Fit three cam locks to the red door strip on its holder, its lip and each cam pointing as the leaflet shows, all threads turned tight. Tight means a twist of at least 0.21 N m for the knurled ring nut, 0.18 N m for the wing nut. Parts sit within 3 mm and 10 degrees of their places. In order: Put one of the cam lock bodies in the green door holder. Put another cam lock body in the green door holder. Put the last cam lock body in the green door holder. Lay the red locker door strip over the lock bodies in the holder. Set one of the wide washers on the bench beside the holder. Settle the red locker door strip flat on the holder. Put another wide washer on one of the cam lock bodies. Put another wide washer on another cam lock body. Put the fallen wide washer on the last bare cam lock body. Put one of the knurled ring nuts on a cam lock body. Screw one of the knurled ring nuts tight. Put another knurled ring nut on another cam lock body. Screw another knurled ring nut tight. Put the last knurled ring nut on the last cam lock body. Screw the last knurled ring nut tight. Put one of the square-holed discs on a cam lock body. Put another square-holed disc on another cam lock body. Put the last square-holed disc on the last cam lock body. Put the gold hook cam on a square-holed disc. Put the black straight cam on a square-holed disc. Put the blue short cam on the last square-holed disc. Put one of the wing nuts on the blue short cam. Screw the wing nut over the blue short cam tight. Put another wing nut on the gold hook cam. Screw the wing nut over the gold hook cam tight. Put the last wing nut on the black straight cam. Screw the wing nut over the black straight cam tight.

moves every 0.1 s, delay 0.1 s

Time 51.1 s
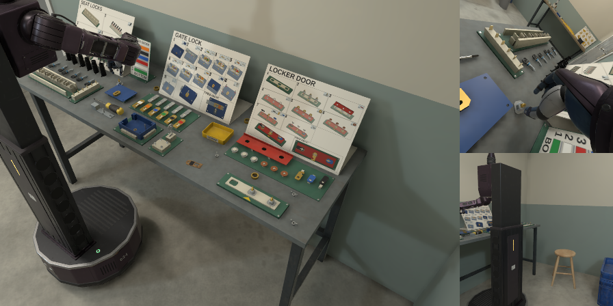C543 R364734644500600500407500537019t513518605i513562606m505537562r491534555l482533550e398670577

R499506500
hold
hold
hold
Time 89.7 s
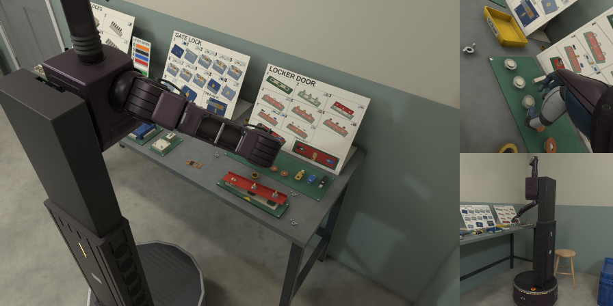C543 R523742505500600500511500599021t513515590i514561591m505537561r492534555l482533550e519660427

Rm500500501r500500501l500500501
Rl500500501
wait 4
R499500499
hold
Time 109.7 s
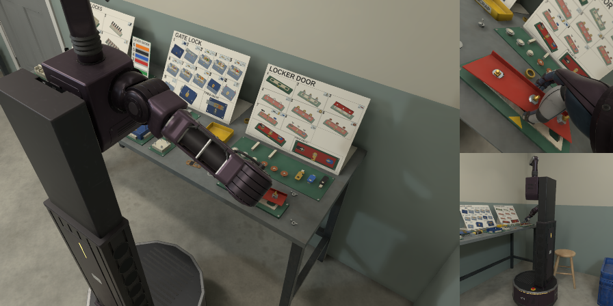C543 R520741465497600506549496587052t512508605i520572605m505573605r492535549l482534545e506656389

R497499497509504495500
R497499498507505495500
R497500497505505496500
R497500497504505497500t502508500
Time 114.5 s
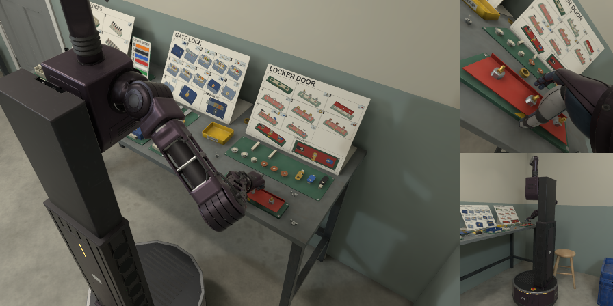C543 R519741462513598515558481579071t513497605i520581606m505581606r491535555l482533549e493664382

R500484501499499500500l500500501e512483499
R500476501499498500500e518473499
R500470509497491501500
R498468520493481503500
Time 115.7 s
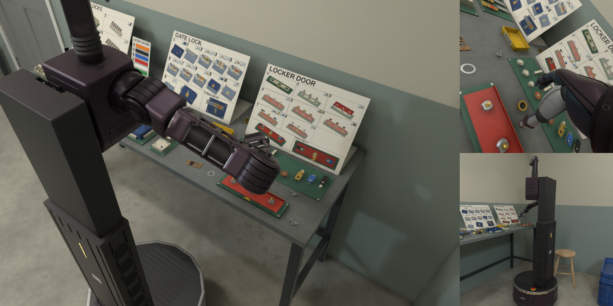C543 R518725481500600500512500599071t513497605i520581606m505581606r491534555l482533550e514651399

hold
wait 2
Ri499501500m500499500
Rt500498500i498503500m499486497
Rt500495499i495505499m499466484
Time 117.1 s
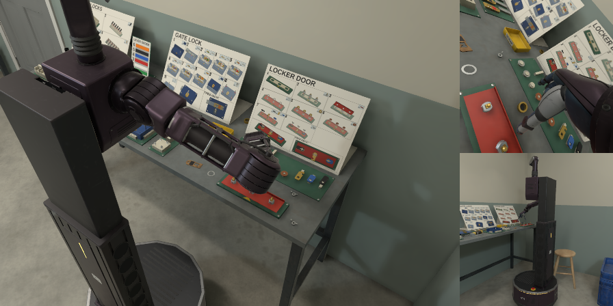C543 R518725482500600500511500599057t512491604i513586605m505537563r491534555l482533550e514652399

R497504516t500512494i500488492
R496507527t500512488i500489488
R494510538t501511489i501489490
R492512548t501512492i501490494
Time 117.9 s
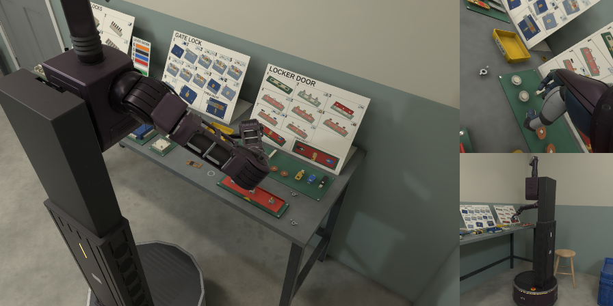C543 R514735510499600499511501599026t513512591i513564592m505537562r491534555l482533550e510674423

R498521508t500504500i500499500m500500501r500500501
R499515502t500501500i500498500m499500500r500499500
R499509500t500501500i500501500m500500501
Rt500500499i500498499m500500499
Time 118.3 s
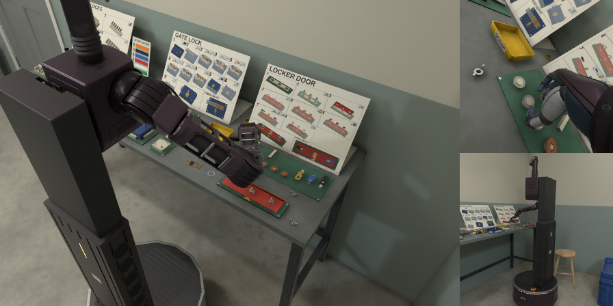C543 R514742512500600500511500599021t513515591i514562591m505537562r491534555l482533550e508677426

R499501500t500501500i500501500m500500501
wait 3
Rm500500499
hold
hold
R499502501
R499505501501500499500
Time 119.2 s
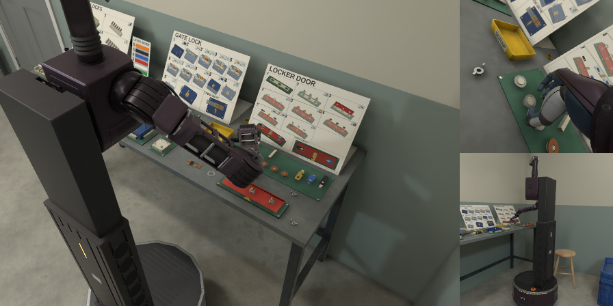C543 R514742512500600500511500599021t513516591i514563591m505537562r491533555l482533550e508677426

R499508501
R499509501
R499508501
R499505501
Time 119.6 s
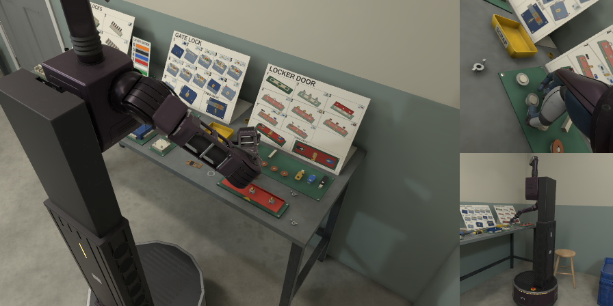C543 R514746513500600501511499599021t513516591i514563591m505537562r491533555l482533550e506679427

R499503500
hold
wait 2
Rt501505500i500495500
hold
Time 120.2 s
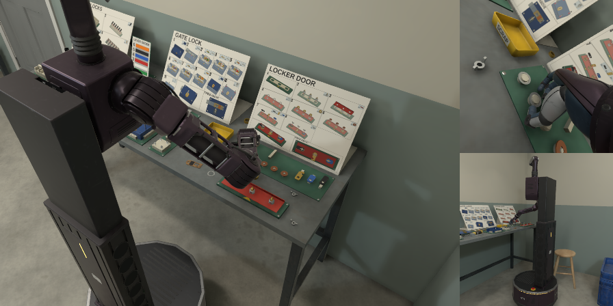C543 R514747512501600501511499599021t513516591i514563591m505537562r491533555l482533550e506679427

Ri501495500
Ri501495500
Rt500497500i501495500
Rt500498500i500499500
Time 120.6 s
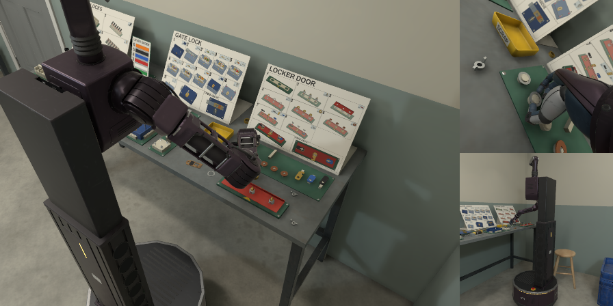C543 R514747512501600501511499599014t514520591i515557592m505537562r491533555l482533550e506679427

Rt500502499i500498499m500500498r500501498l500500499
Ri500498498m500500497r500500497l500500498
Ri500497499
Rm500500497r500500498l500500498
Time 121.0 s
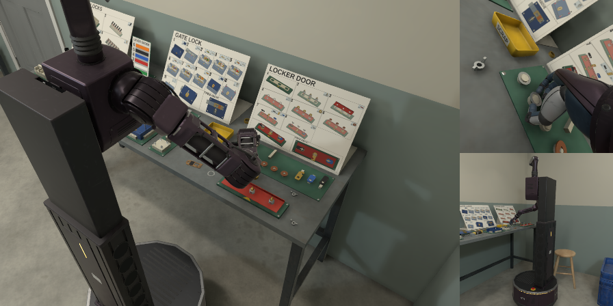C543 R514747513501600501511499599013t514521590i514556591m505537560r491534553l482533548e506679427

hold
Rr500501499l500501499
Rr500501499
hold
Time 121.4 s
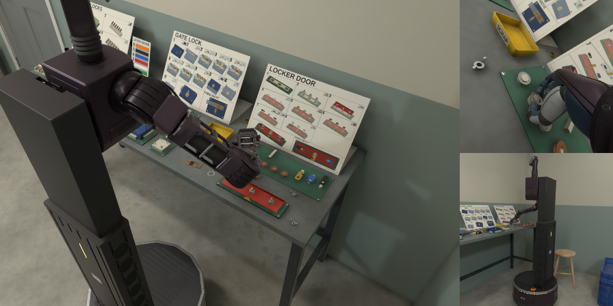C543 R514747513500600501511499599012t514522590i514556592m505537557r492534551l482534546e506679427

hold
R499494500
R499487499
R501475496500499500500t500502500i500497499
R503469490500496500500i500498500
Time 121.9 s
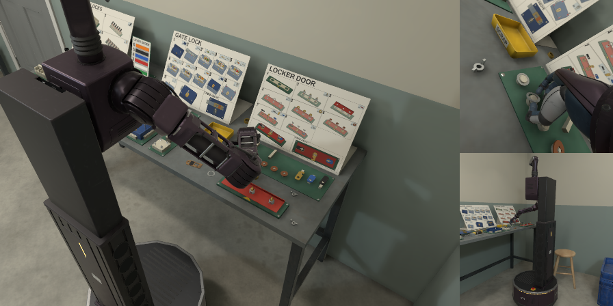C543 R514743512501600501511499599011t514522590i515554591m505537557r492534551l482534546e508677425

R509472475500491500500t500504501i500496501m500500505r500499504l500499504
R508485475t500504500
R503495486500496501500t500504501i500496501
Rt501503500i501495500
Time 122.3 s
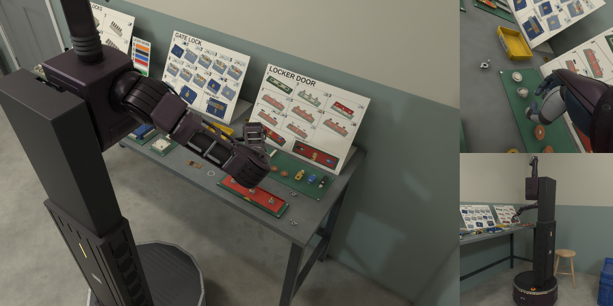C543 R517735504501600501503499600005t514526590i515550592m505536562r492533555l482533550e512669418

Rt501503500i501495500
Rt500503500i501495500
Rt500503500i500496500
R499499501t499493500i498511500
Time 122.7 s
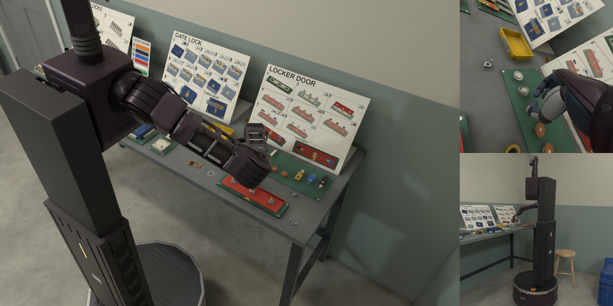C543 R517735504500600501502499600000t515529591i516545592m505536562r492533555l482533550e512669418

R498497504500503500500t499486500i497519499
R496496508500507500500t499486501i498517499
R493497513500514500500
R492500516500521500500t500497500
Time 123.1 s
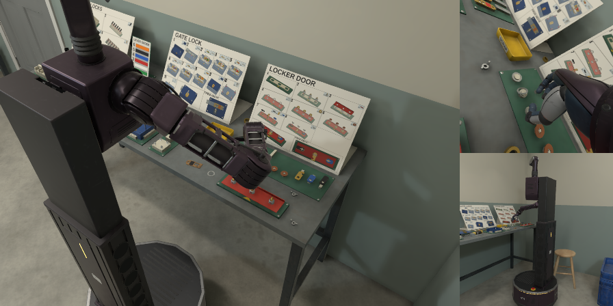C543 R516734506500600501508499600019t514517591i514561591m505537562r492533555l482533550e511672420

R493506516500527500500
R494511514500528499500t500500499
R496516509499524499500
R497517504499517499500
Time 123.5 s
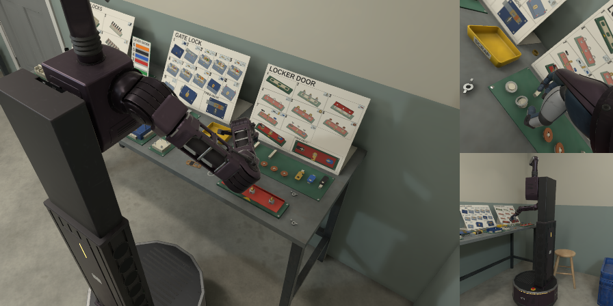C543 R514737512500600501542500591021t514516591i514563591m505537562r492533555l482533550e502683425

R498514501500509500500
R499510500
R500505500
hold
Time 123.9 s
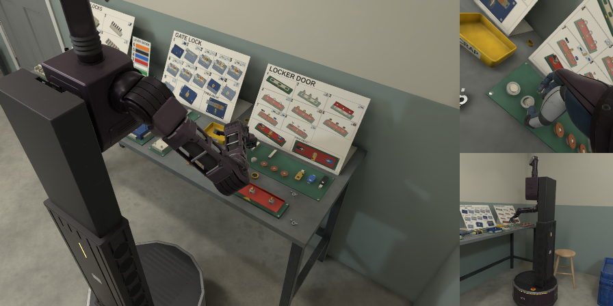C543 R514742513499600500552500585021t514516591i514563591m505537562r492533555l482533550e499686426

hold
R499500500
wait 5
R498500501497500495500
R498501501494500490500
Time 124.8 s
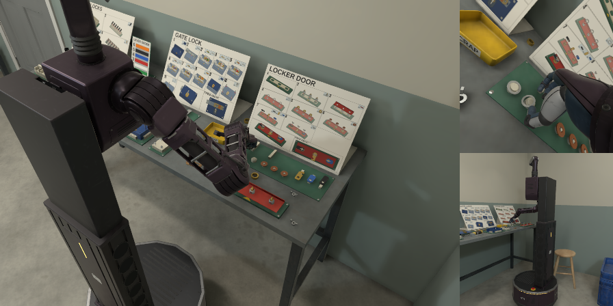C543 R514742513500600500552500585021t514516591i514563591m505537562r492533555l482533550e498686427

R496503502488500481500
R496504502483500474500
R495504503481500469500
R495504503481500469500
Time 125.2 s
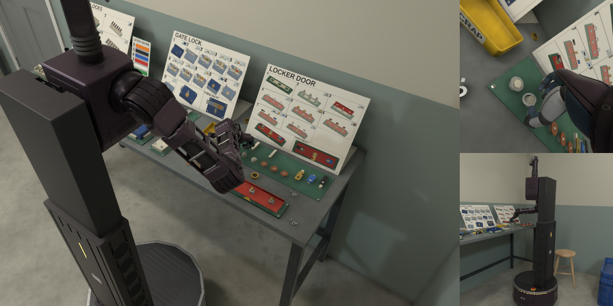C543 R514743512527595482552501585021t514516591i514563591m505537562r492533555l482533550e493691435

R496506502486500476500
R498508502491500485500
R499508500496500493500e489505507
R499505500e491505502
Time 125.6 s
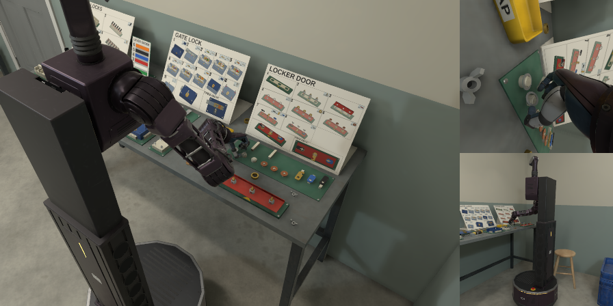C543 R514746513552579467552501585021t514516591i514563591m505537562r492533555l482533550e487694442

R498503500
hold
hold
hold
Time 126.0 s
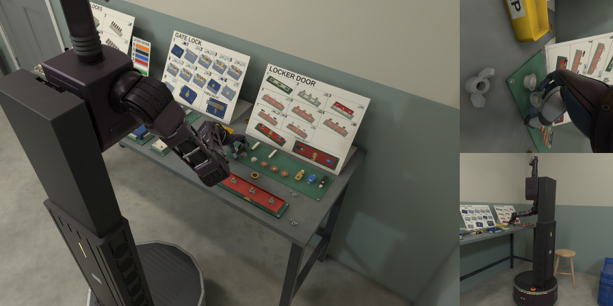C543 R513747513553578467552501585021t514516591i514563591m505537562r492533555l482533550e486694442

Rt501505500i501495500
hold
Ri500495500
Rt500502500i500495500
Rt500502500
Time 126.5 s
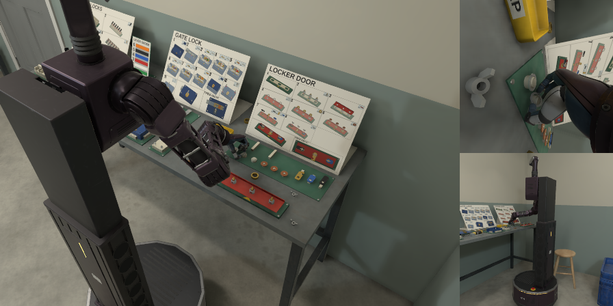C543 R513747513553578467552501585014t514520591i514557591m505537562r492533555l482533550e486694442

Rt499498500i500499500
Rt500501499i501498499m500500499r500500499l501500499
Rt500502498i501497498m500500497r500500497l501500498
Rt501504499i501495499
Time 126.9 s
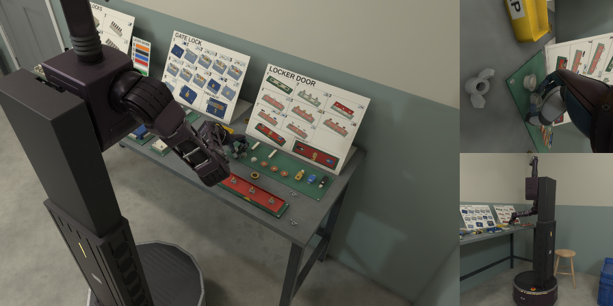C543 R513747513553578467552501585013t514520590i515556591m505537561r492534554l482533549e486694442

Ri500495499m500500497l501500498
Rt500503500m500500497r500500498l500500498
Rt500503499r500500498
Rm500500497r500500498l500500498
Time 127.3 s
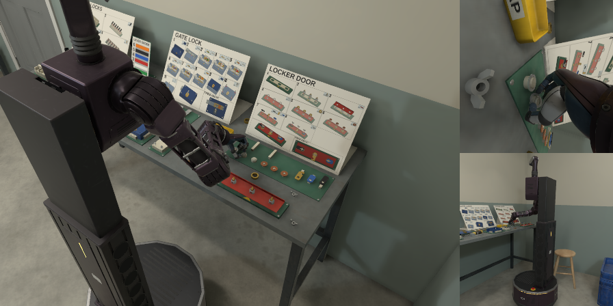C543 R513747513553578467552501585012t514521591i514556592m505537557r492533551l482533547e486694442

R500499499
R500495499
R500488499m500501498r500501499l500501498e498502496
R500476496499498501500e497503489
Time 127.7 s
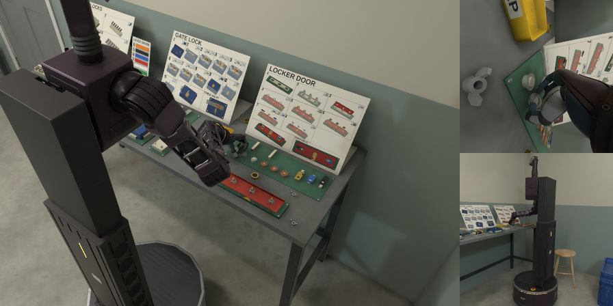C543 R514745513553578467552501585012t515522590i514556592m505537555r492533550l482533545e486694441

R503468489498494503500e498503479
R510472470495485507500e512494456
R517482452493477511500t499502499r500501499l500501500
R521490441493470515500
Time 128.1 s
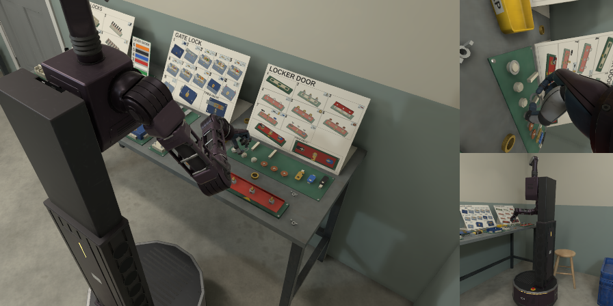C543 R517735502551581472536510593012t515522591i514556592m505538554r492534549l482534544e491692426

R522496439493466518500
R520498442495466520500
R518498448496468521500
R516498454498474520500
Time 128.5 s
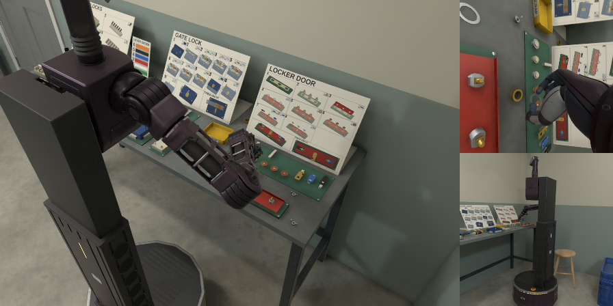C543 R524734479539591486486520597012t514522591i514555592m505538554r492535549l482535544e508665402

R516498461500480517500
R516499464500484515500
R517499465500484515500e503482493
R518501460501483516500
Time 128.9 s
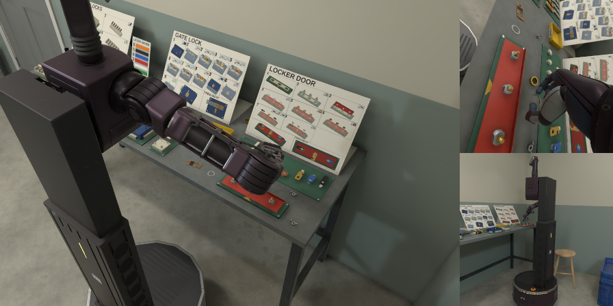C543 R530734464521598493458515590011t514522590i515554591m505538554r492535549l482535544e514649397

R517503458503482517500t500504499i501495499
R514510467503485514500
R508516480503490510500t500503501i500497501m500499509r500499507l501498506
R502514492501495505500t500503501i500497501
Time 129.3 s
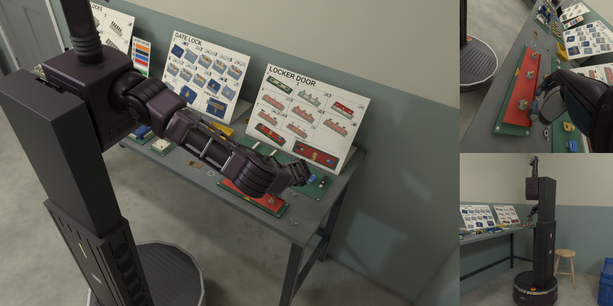C543 R535737451502600500439501579004t514526590i515549591m505537556r492535550l482534545e512655397

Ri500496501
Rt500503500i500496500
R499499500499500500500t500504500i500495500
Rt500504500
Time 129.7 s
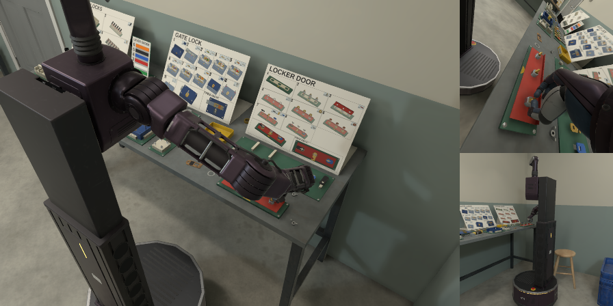C543 R535739451501600500438500578000t514529591i516545592m505536562r492534555l482533550e512657398

Rt500504500i500500499
Rt500504500i500501499
R499499500t500493500i499510499
R499495501t500482500i498521499
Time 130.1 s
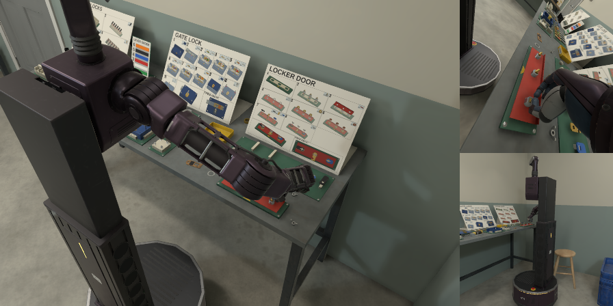C543 R535739450500600500438500578000t514532591i515547592m505537563r492534555l482533550e512656398

R498490502500501500500i498518499
R497481502500504500500t500489501i499509500
R495475503500510500500t500497499i500501500
R490474505500519500500t499500499
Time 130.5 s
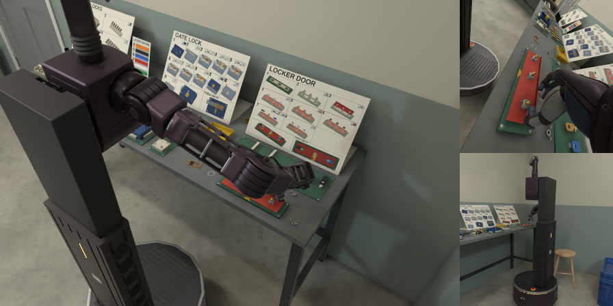C543 R534732451501600500443501582023t514515591i514564591m505537563r492534555l482533550e513650395

R486477507501525500500i500499500
R484482508501524501500
R485486508500519501500
R490491507500512500500
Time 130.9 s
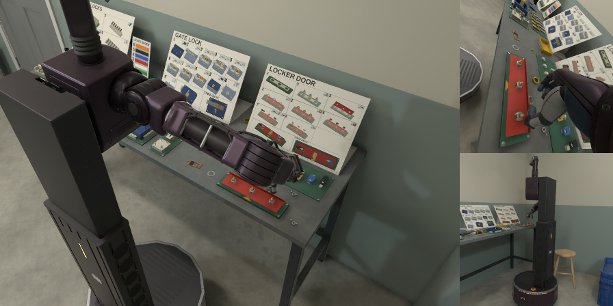C543 R529725454500600500471500596022t513516590i514563591m505537563r492534555l483533550e514635392

R494495505500506500500
hold
R498499501500501500500
hold
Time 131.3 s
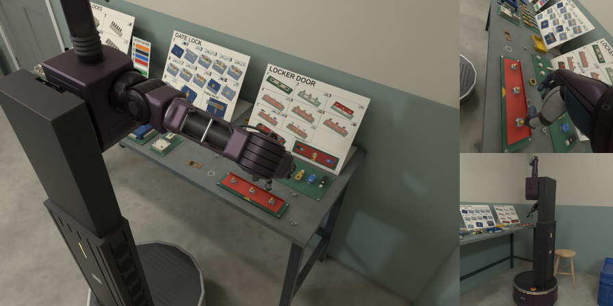C543 R527723455500600500477500597022t513516590i514563591m505537563r492534555l483533550e514632392

hold
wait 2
R498497503500497500500
R496494505500493500500
R493492508500484500500
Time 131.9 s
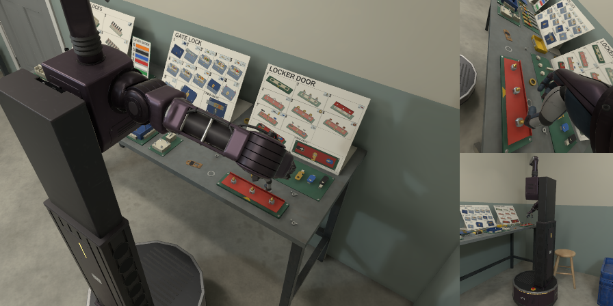C543 R527723455500600500474500597022t513516590i514563591m505537563r492534555l483533550e514632392

R491492510500476500500
R490492512500470500500
R490493512500467501500
R490493511500470501500
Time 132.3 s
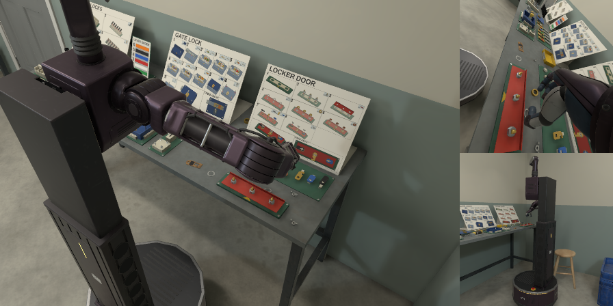C543 R524720459500600500444500583022t513516590i514563591m505537563r492534555l483533550e514641393

R492494509500476500500
R493495507500484500500
R495497505499490500500
R496498503499495500500
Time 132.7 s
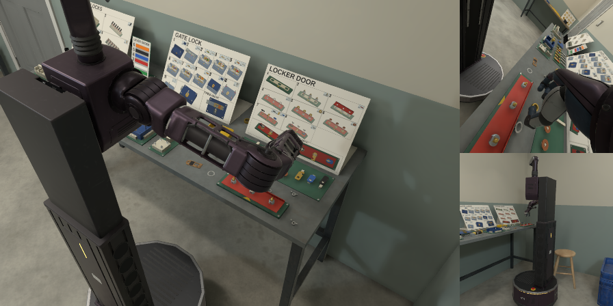C543 R521718462500600501421499562022t513516590i514563591m505537563r492534555l483533550e514648397

hold
hold
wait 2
B501499500
B508495500
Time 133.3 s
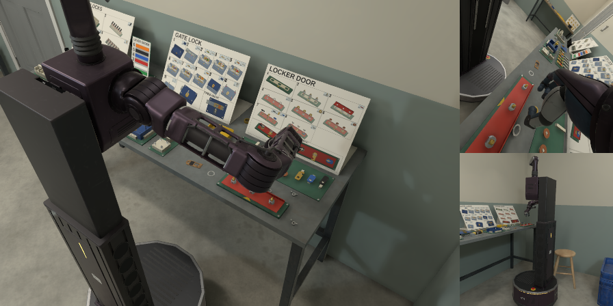C543 R520717463500600500420500560022t513516590i514563591m505537563r492534555l483533550e514648397

R500500501 B519487499
B527482499
B526482499
B516489500
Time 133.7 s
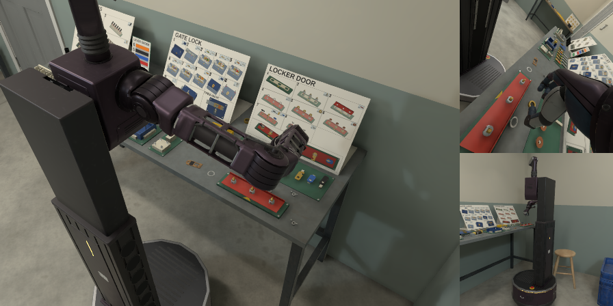C543 R530717466500600500420500560022t513516590i514563591m505537563r492534555l483533550e525648401

hold
hold
hold
hold
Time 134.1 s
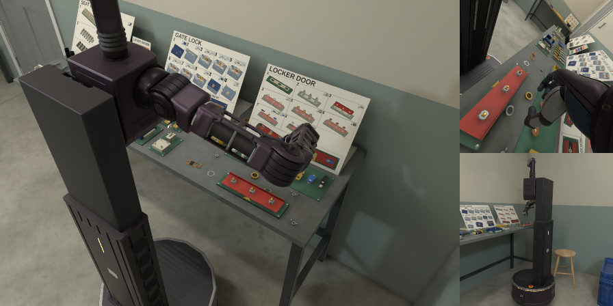C543 R532717467500600500420500560022t513516590i514563591m505537563r492534555l483533550e526648401

hold
hold
hold
hold
